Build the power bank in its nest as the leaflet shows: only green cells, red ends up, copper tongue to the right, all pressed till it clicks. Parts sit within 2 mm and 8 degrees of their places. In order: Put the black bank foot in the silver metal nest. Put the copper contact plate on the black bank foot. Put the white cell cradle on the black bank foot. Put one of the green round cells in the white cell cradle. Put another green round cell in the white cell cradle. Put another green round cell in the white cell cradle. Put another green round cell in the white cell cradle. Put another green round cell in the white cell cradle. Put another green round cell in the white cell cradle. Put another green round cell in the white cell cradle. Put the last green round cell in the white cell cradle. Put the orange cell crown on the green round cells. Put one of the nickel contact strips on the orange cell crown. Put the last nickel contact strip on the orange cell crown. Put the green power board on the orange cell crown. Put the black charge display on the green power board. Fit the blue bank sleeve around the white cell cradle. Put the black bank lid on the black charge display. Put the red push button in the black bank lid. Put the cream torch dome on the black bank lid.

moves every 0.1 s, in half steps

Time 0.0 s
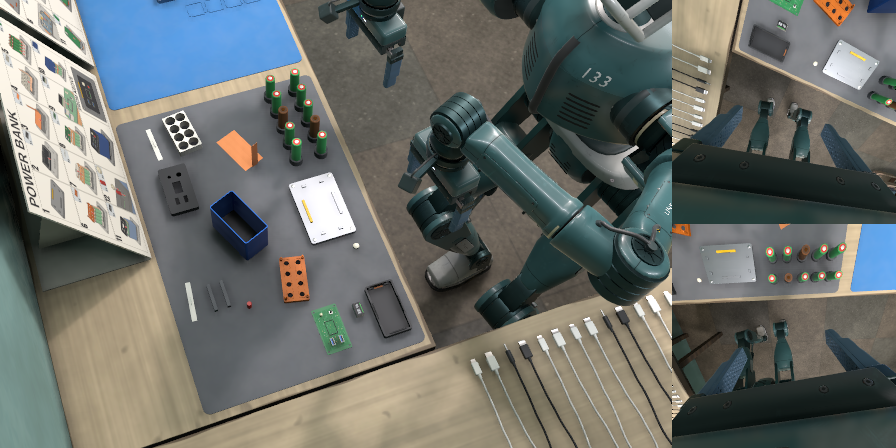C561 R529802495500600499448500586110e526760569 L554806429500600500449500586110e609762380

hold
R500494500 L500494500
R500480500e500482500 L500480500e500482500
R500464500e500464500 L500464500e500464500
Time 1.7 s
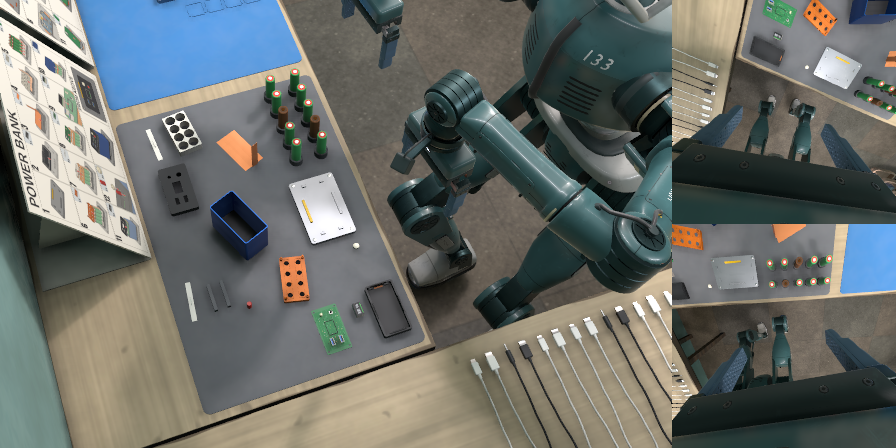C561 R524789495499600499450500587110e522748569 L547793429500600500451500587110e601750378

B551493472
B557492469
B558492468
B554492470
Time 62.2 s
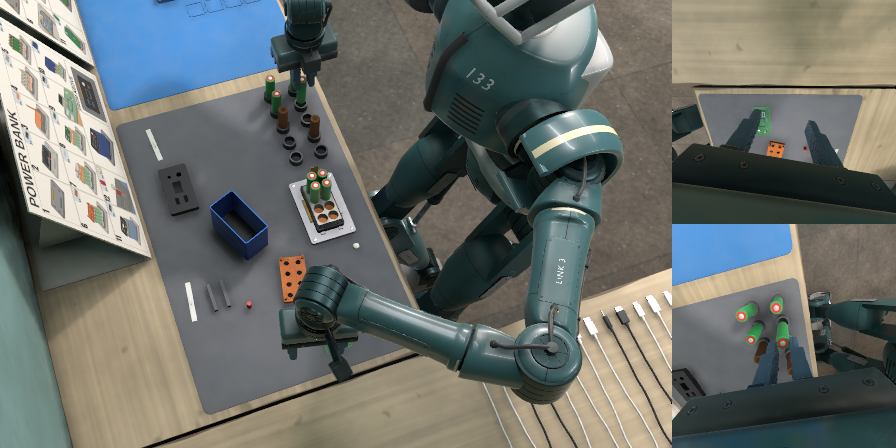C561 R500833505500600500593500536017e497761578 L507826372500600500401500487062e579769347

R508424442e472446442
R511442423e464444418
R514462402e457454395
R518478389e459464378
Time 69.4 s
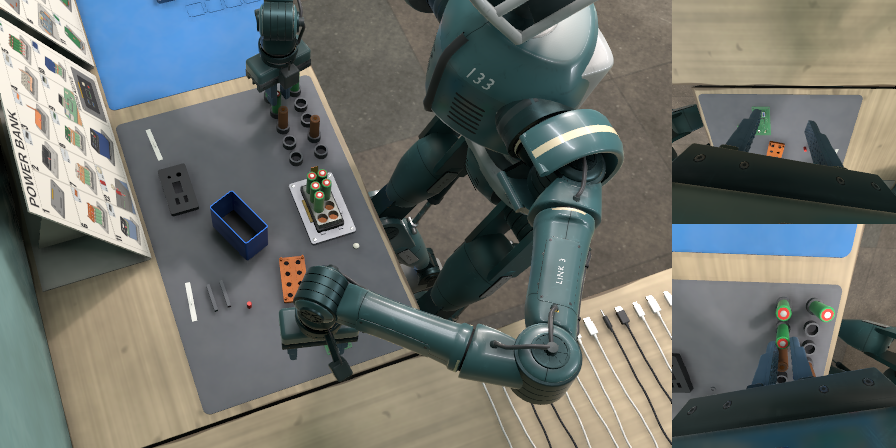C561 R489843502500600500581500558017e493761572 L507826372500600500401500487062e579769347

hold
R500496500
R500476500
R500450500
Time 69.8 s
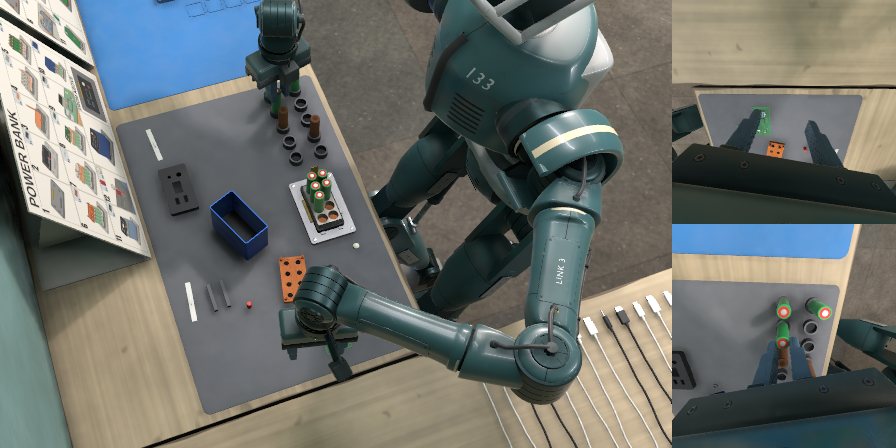C561 R489839502500600500582500558017e494761573 L507826372500600500401500487062e579769347

R501422498e516466512
R503406495500498500500e517458506
R512424475501492498500
R524456450501486498500
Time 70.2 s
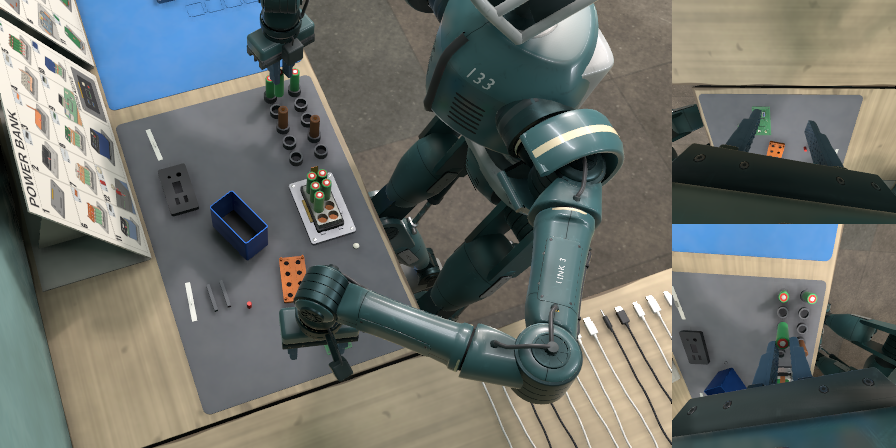C561 R491822498500600500579500561017e496753573 L507826372500600500401500487062e579769347

R539474419500478500500
R552482396500472500500
R561486387500470500500e462462375
R559490386498470499500e474472370
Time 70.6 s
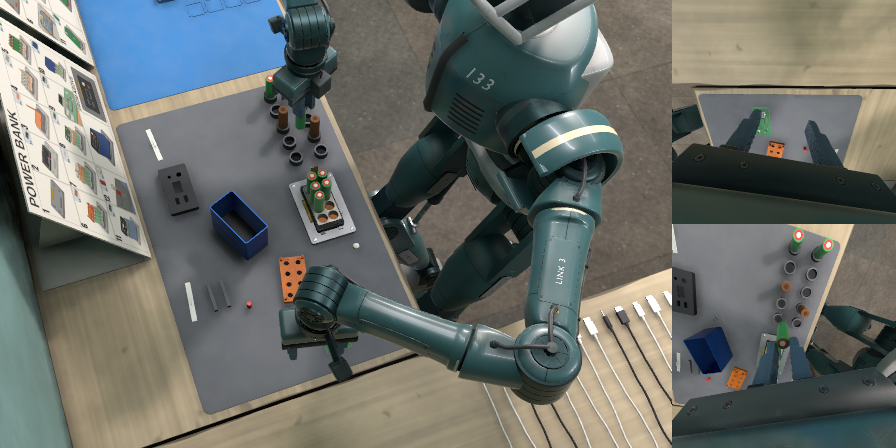C561 R503818476499600501565500576017e488745550 L507826372500600500401500487062e579769347

R560492385498468499500e484482368
R558498388498468499500e494492370
R554508397498472499500e502500381
R546518413498478499500
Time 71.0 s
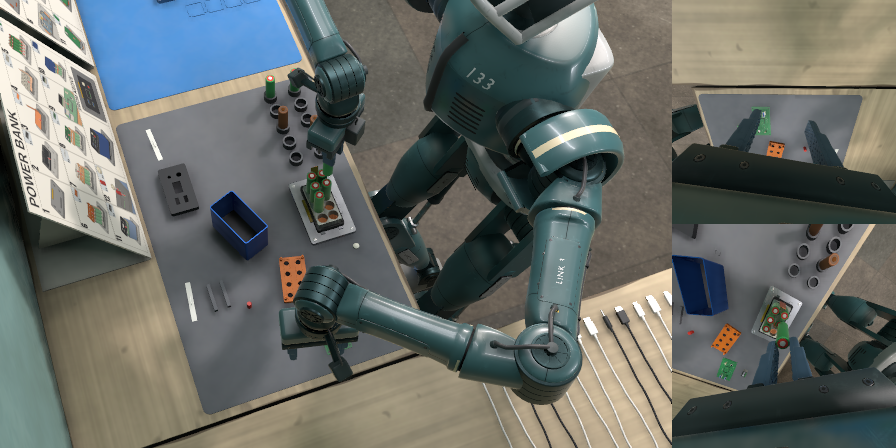C561 R515819453500600501546499589017e486743522 L507826372500600500401500487062e578768347

R529542445498484499500
R512564475
R502566492497498501500
R499552497
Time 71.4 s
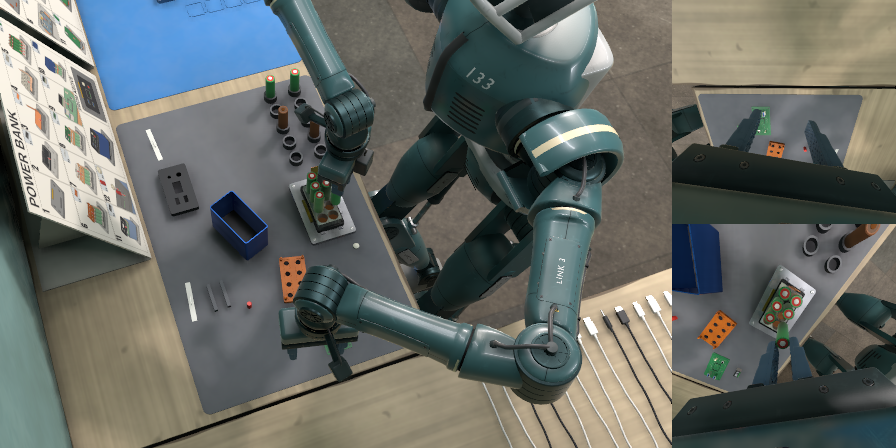C561 R518831447500600500541500591017e486749510 L507826372500600500401500487062e579768347

R500530500
R500508500
hold
hold
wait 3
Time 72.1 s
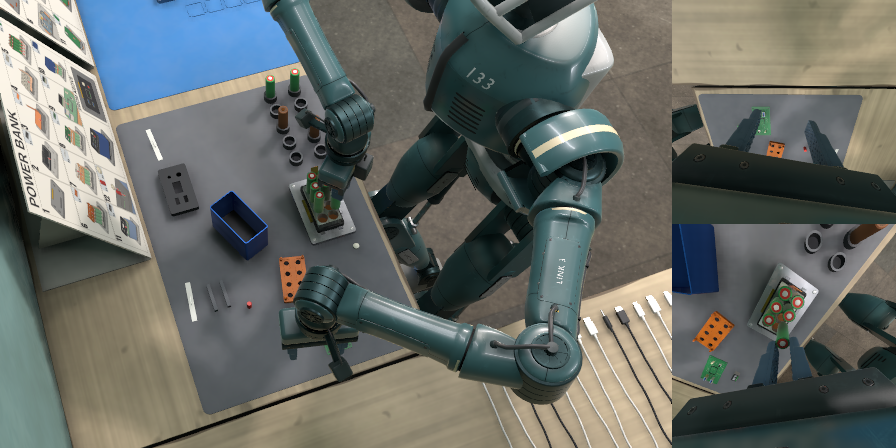C561 R518834447500600500541500591017e485751509 L507826372500600500401500487062e579768347

R488506506
R480510508
R486514506
R496518503
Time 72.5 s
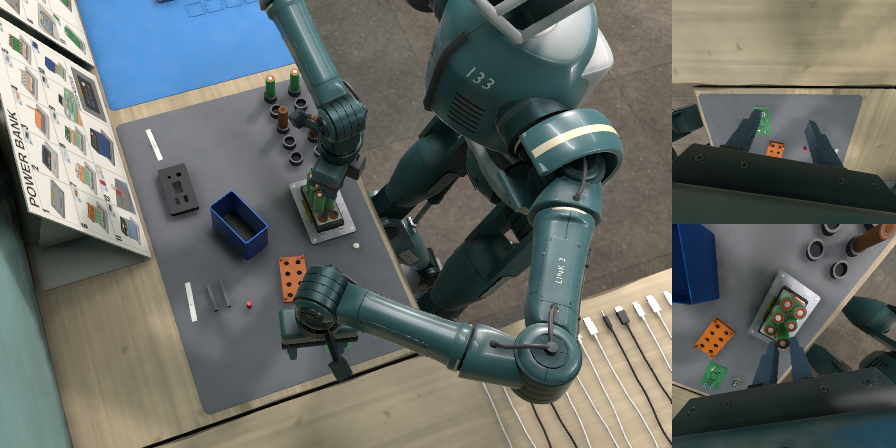C561 R515836449500600500541500591017e484753511 L507826372500600500401500487062e579768347

R500524500
R500528500
R500518500
hold
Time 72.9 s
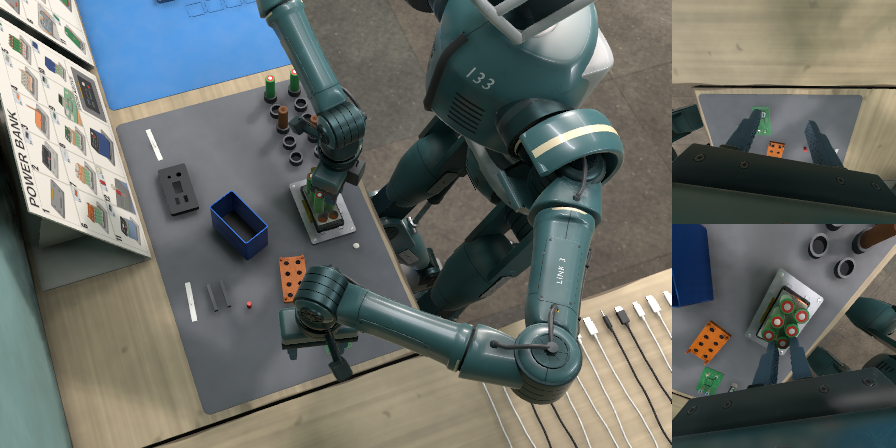C561 R515840449500600500541500591017e484755510 L507826372500600500401500487062e579768347

R500502500
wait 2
R500502500500500500510
R500500500500500500509
R500498500
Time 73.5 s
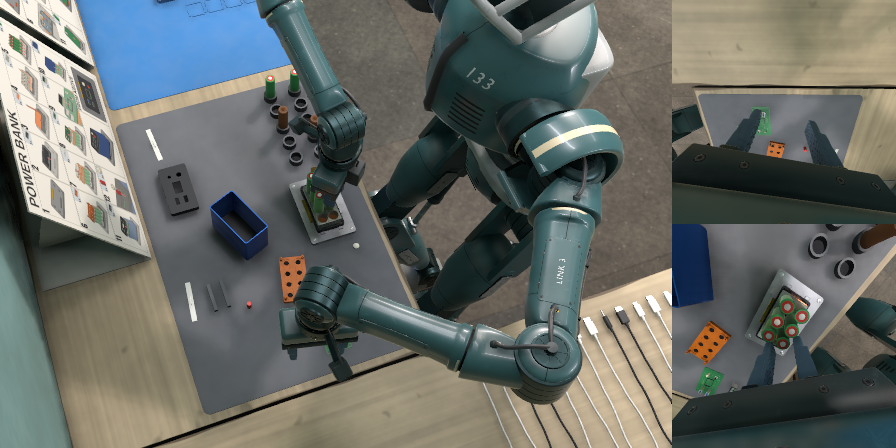C561 R515840449500600500542500591026e484755510 L507826372500600500401500487062e579768347

R500490500e503488504
R500474500e503480508
R499460506501502498500e503474517
R491462529500510500500e499474539
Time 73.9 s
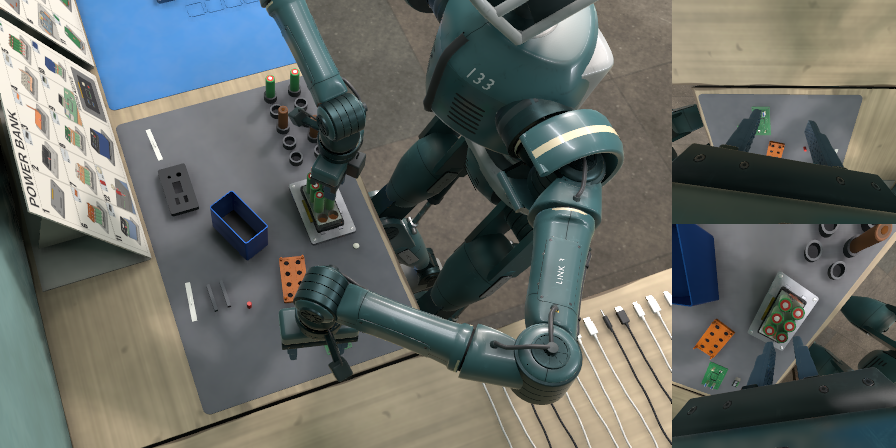C561 R515834450500600500543500590026e485751512 L507826372500600500401500487062e579769347

R482476556500518500500e494480564
R476488586500530500500
R470496612500538500500
R466502621500540500500
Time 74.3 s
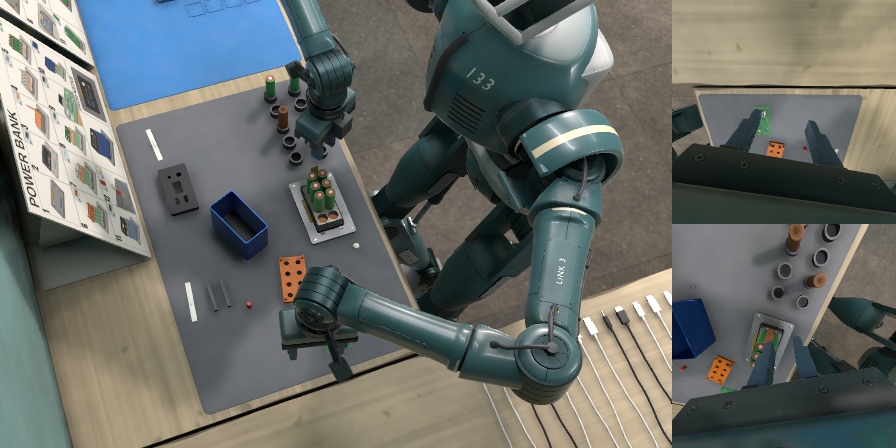C561 R509832471500600499563501577026e484748532 L507826372500600500401500487062e579768347

R466508626503542499500e519502640
R467510624503542499500e534512636
R466510621502542501500
R466512621502540501500e562556648
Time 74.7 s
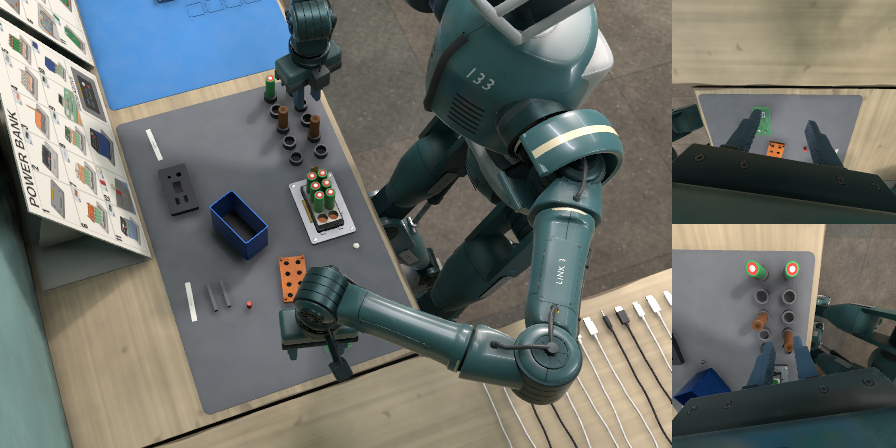C561 R501833498500600499585501553026e491751564 L507826372500600500401500487062e579769347

R469512616503538499500e576578641
R476512591503530499500
R485510559502520501500
R490504531504510502500
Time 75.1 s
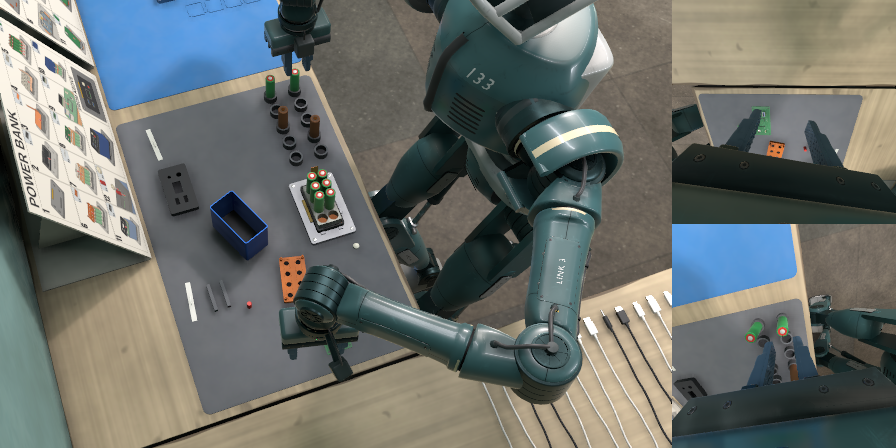C561 R497836515500600499594500535026e506764587 L507826372500600500401500487062e579769347

hold
hold
hold
hold
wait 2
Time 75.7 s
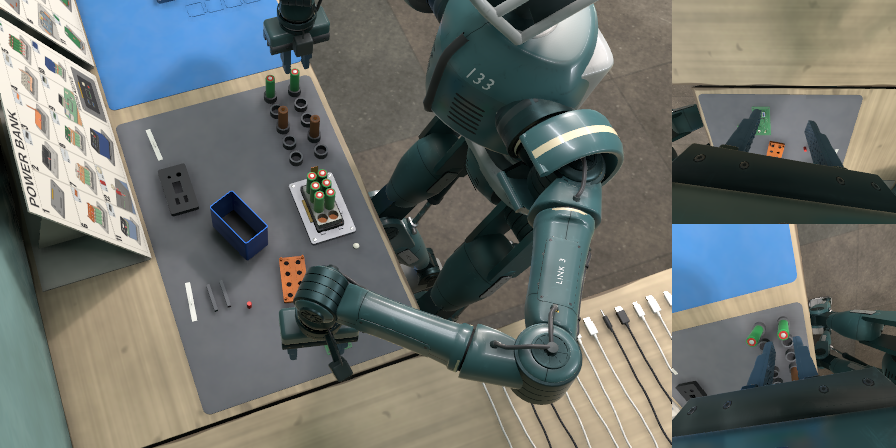C561 R497836515500600500594500535026e506765588 L507826372500600500401500487062e579769347

R500514500
R501526498
R501530498e494520499
R500528500
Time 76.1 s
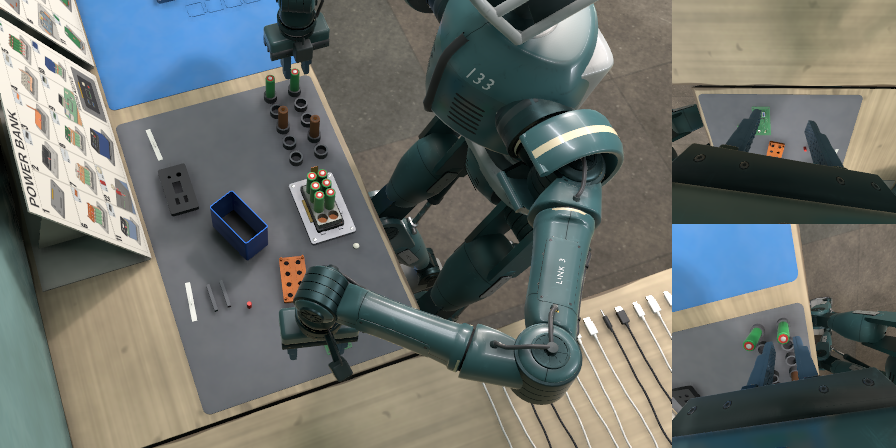C561 R497840515500600500594500535026e505767587 L507826372500600500401500487062e579769347

R501518503
R500506500
hold
hold
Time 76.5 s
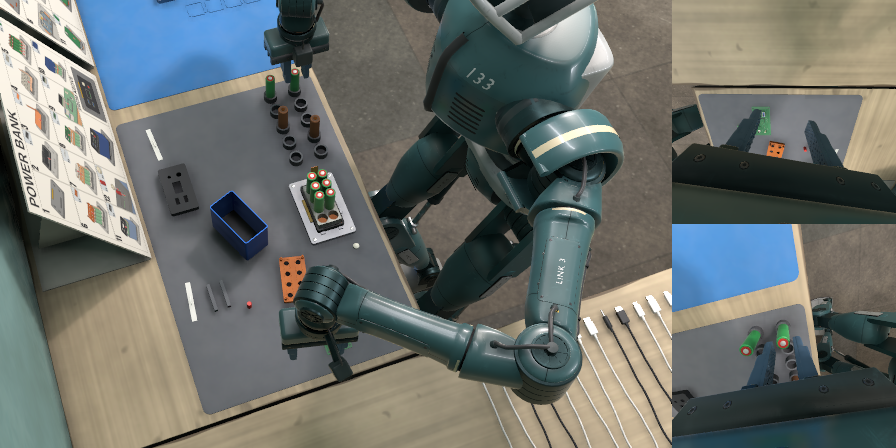C561 R497843515500600500594500535026e505768587 L507826372500600500401500487062e579769347

R500500500500500500483
hold
hold
hold
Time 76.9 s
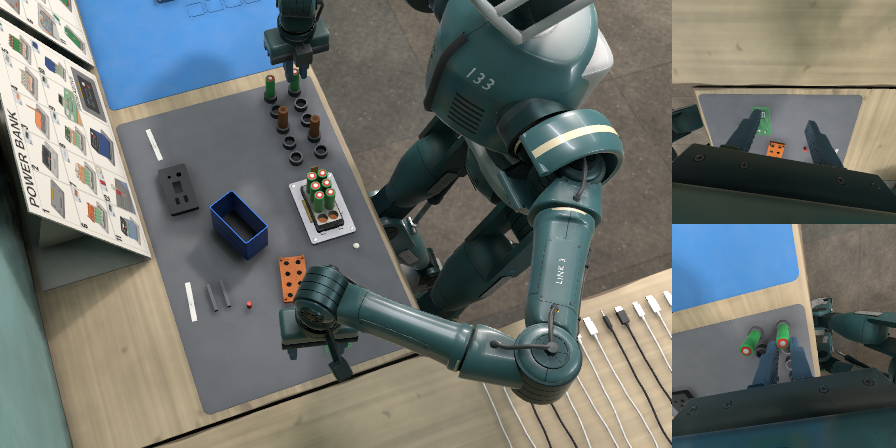C561 R497843515500600500594500535017e505768587 L507826372500600500401500487062e579769347

R500496500
R500480500
R501460498
R504444482
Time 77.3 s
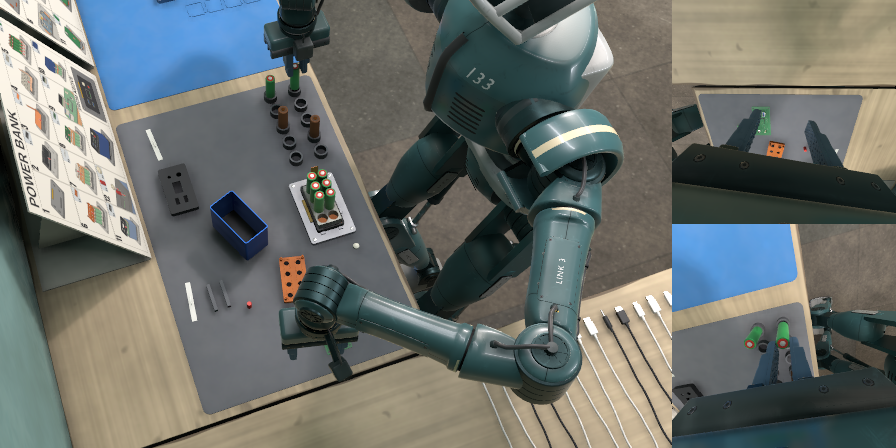C561 R497836514500600500594500535017e506767588 L507826372500600500401500487062e579769347

R507434461
R512434435
R516440412e440440418
R518456398498500499500e439440395
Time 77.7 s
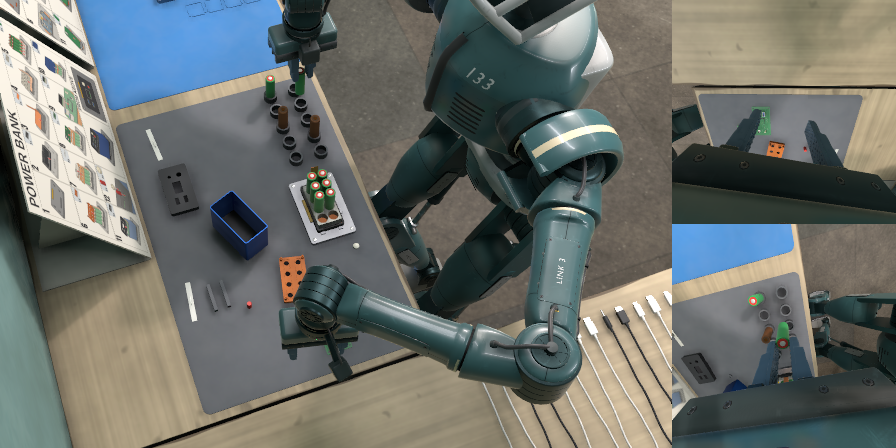C561 R500823499500600501594500535017e496757575 L507826372500600500401500487062e579769347

R521468388e444450382
R522478386e453464375
R523484387e466472377
R522490384e477480373
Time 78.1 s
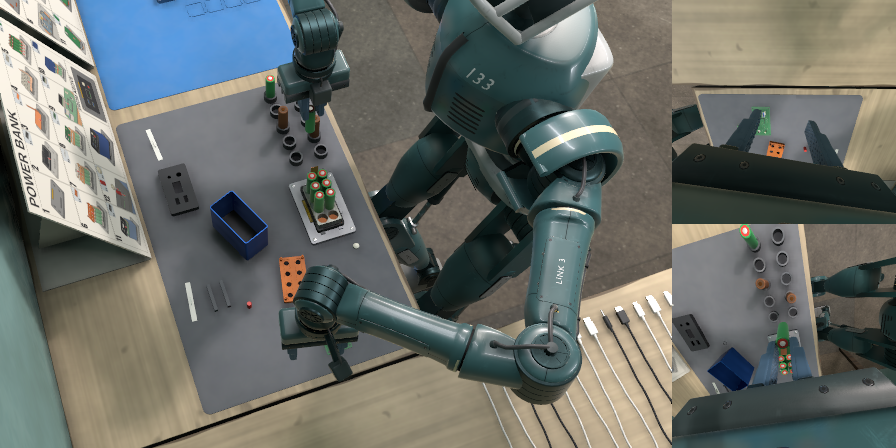C561 R505818474500600501594500535017e486748548 L507826372500600500401500487062e578769347

R522494384e487488376
R522498386e496496380
R521504388e505502385
R519512400
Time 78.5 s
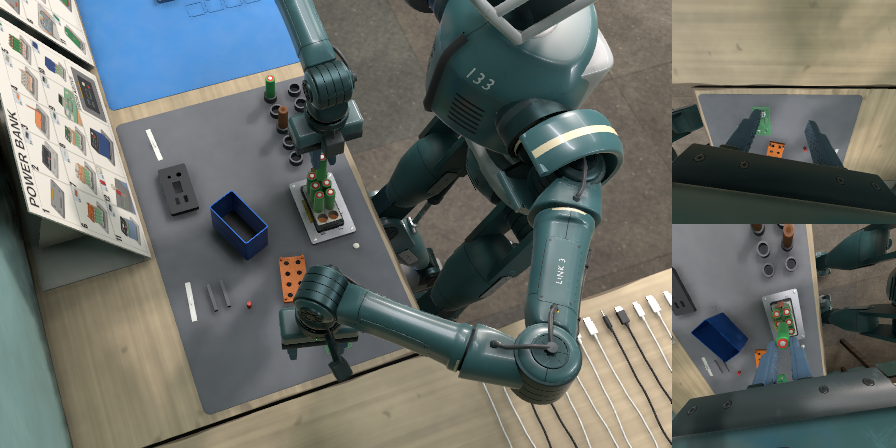C561 R510818449500600501594499535017e485746521 L507826372500600500401500487062e579769347

R515522418
R508544446
R502566472
R499564488
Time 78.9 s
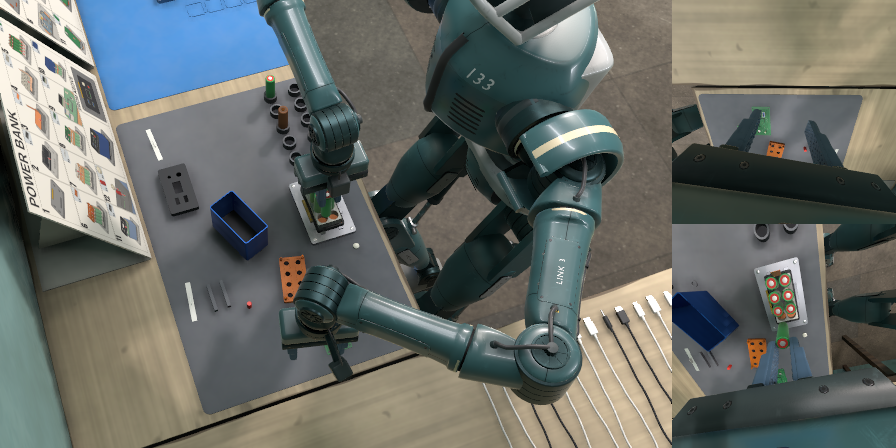C561 R512829439500600500594499535017e486752506 L507826372500600500401500487062e579769347

R499548497
R500526500
hold
hold
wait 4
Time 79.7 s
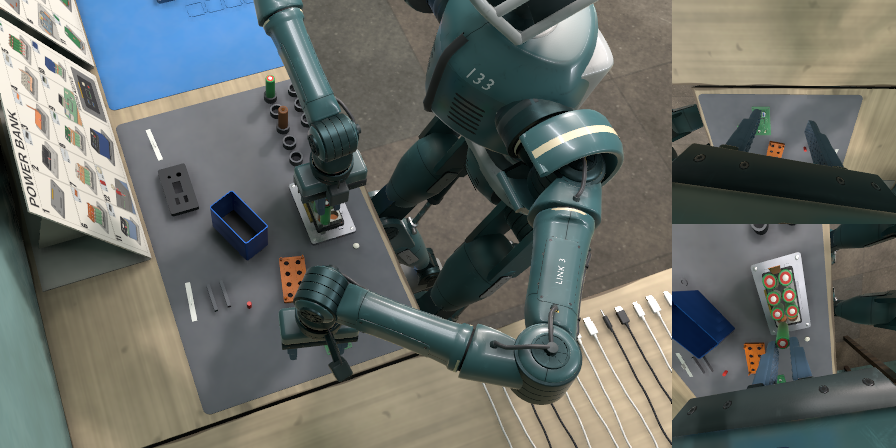C561 R512833439500600500594500535017e485756505 L507826372500600500401500487062e579769347

R495504511
R493510519
R495516515
R497518505
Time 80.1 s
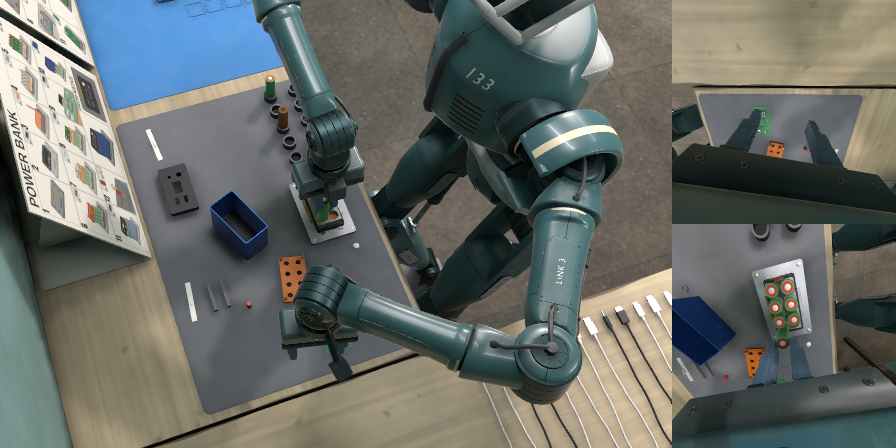C561 R511835441500600500594500535017e484756507 L507826372500600500401500487062e579769347

R500524500
R500528500
R500518500
hold
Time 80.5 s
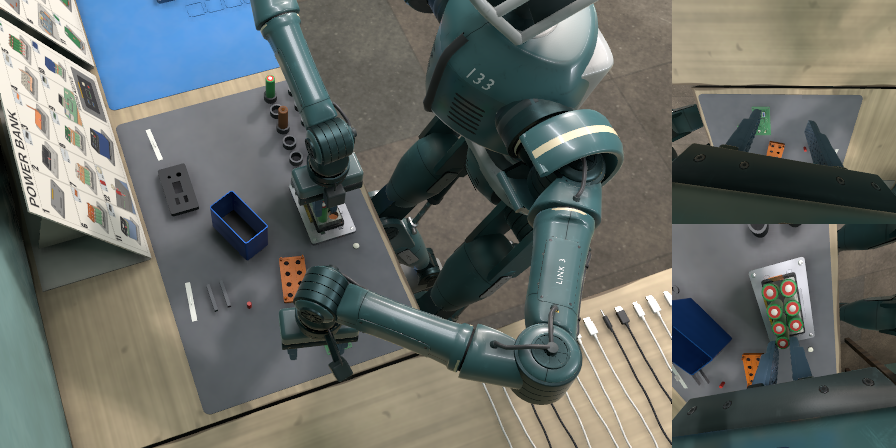C561 R511840441500600500594500535017e484759506 L507826372500600500401500487062e579769347

hold
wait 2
R499502502500500500510
R499500502500500500509
R499498502
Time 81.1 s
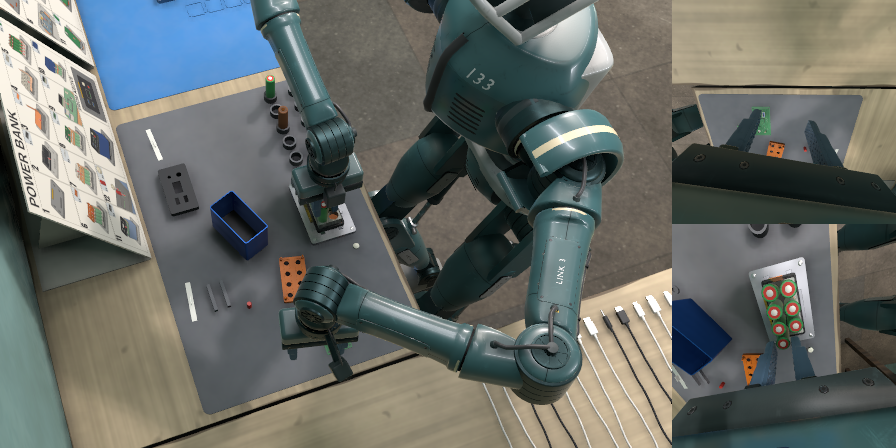C561 R511840441500600500594500535026e484759506 L507826372500600500401500487062e579769347

R500492500
R499478502
R497464507500498500500
R489464528500490500500e497472534
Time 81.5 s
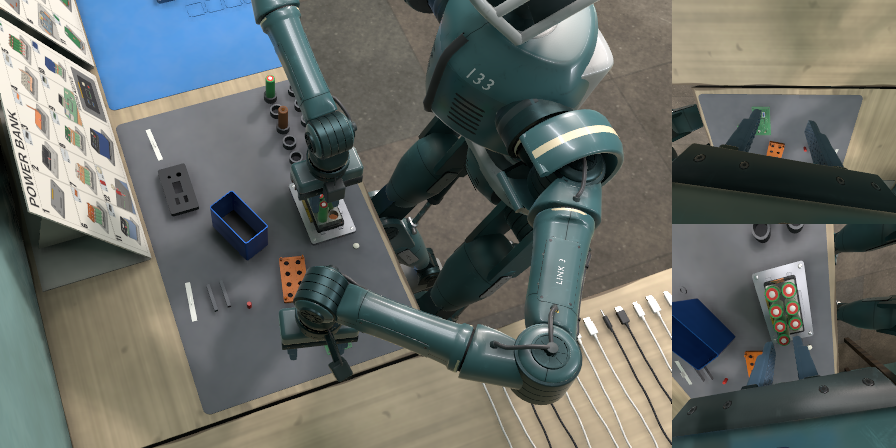C561 R511836442500600500593500536026e484757508 L507826372500600500401500487062e579769347

R481474553500482500500
R471486579500476500500
R464494598500470500500
R461498608500466500500
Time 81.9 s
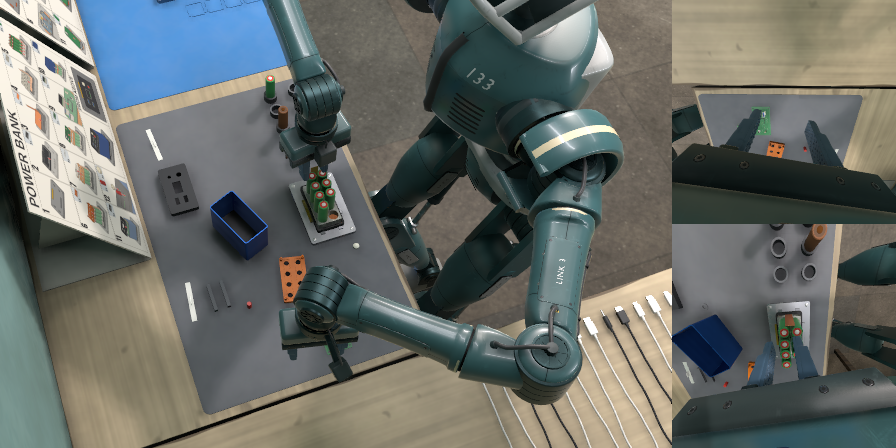C561 R505832458500600499585501552026e482753526 L507826372500600500401500487062e579769347

R463502609501464498500
R462506606503464499500e515508616
R461508608502466501500e527508619
R461510608502466501500e537514618
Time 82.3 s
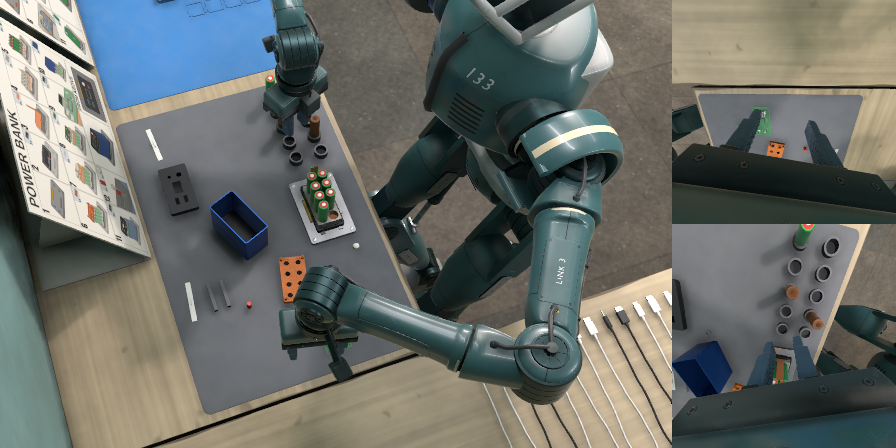C561 R496833482500600499568500573026e485756554 L507826372500600500401500487062e579769347

R461510608502466501500e546522616
R463510604503466499500e553524606
R466510599503468499500e558522592
R472510576500476500500
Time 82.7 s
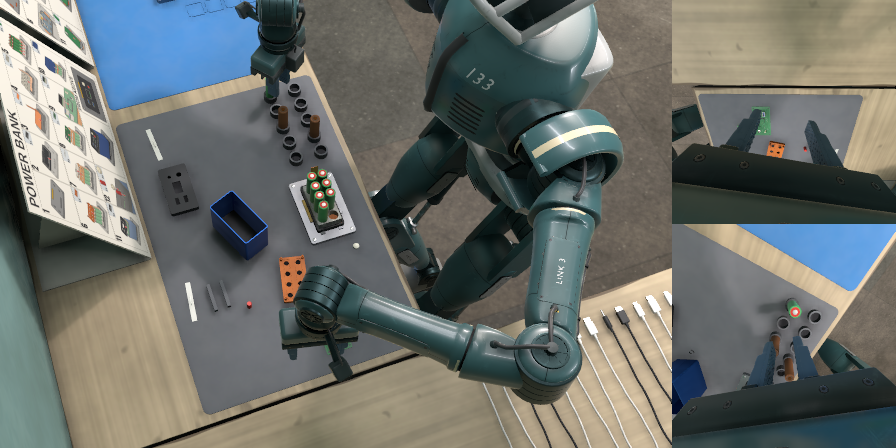C561 R488835505500600500548500588026e497761577 L507826372500600500401500487062e579769347

R482506547500484500500
R490502522
hold
R500500500502500501500
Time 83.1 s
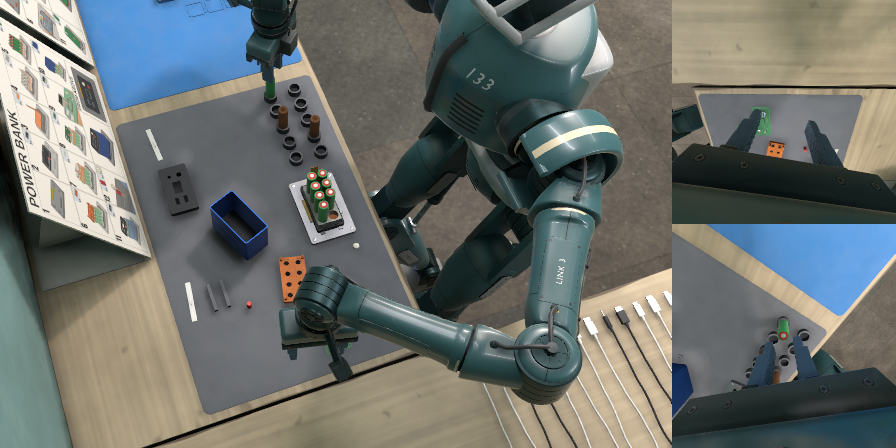C561 R486836512500600499541500591026e502763583 L507826372500600500401500487062e579769347

hold
hold
hold
hold
R500514500
